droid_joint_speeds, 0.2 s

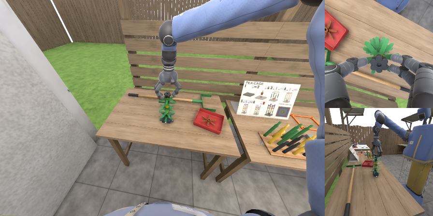R joints 123 20 -118 107 -66 25 72, 721 -23 256, 0 0 -100, -21 98 0, 56, tips 0 -39 164, 15 39 166, -15 38 166. Torso joints 628. Base. Head 1 43. Camera 140 -2 689, 73 2 -69, 2 -100 0

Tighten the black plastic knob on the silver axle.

[0.14, -0.07, -0.21, 0.02, 0.22, 0.08, -1.77, 0.64, 0.000, 0.000, 0.000, 0.000, 0.000, 0.000, 0.000, 0.000, 0.000, 0.000, 0.000, 0.000, 0.00, 0.00, 0.00]
